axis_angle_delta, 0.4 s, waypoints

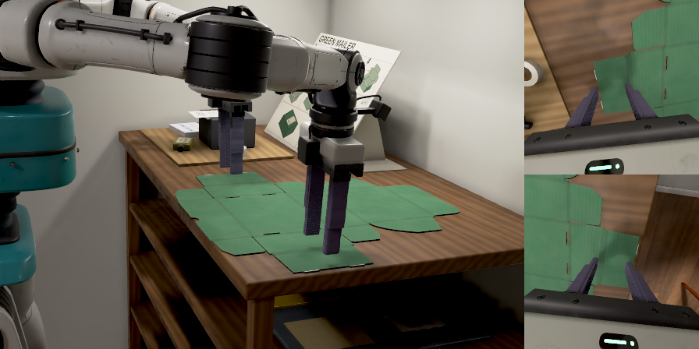R 478 -260 34, -1 7 -100, 1 -100 -7, 60. L 474 183 30, 0 -7 -100, 1 -100 7, 60. Base. Camera 22 -1213 430, 34 90 -27, 94 -34 3

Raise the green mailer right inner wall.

right position: 0.0 0.0 -2.1; rotation: 0.53 -0.85 0.00 0.3
left position: 0.1 0.1 -1.9; rotation: -0.06 -0.99 0.11 0.3
base: 0.0 0.0 0.0
